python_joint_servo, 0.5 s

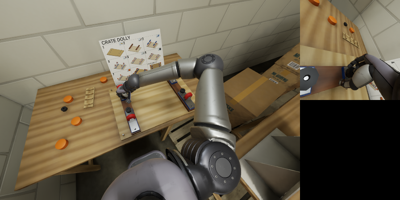R joints 107 39 57 108 -104 -32 33, 502 -15 68, 0 0 -100, 71 71 0, 25, tips 12 13 104, 14 64 105, 5 37 62, -9 34 55. Torso joints 734. Base. Head -23 57. Camera 115 -28 593, 50 -21 -84, -39 -92 0
arm.servo_j([1.872, 0.686, 1.002, 1.881, -1.811, -0.564, 0.568])
arm.gripper.move(0.025)
arm.move_thumb(0.012, 0.013, 0.104)
arm.move_index(0.014, 0.064, 0.105)
arm.move_middle(0.005, 0.037, 0.062)
arm.move_ring(-0.009, 0.034, 0.055)
torso.move(0.734)
base.move(0.000, 0.000, 0.000)
head.move(-0.398, 0.999)

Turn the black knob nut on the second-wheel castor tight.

arm.servo_j([1.871, 0.762, 0.994, 1.837, -1.687, -0.547, 0.369])
arm.gripper.move(0.026)
arm.move_thumb(0.012, 0.012, 0.104)
arm.move_index(0.013, 0.066, 0.105)
arm.move_middle(0.005, 0.037, 0.063)
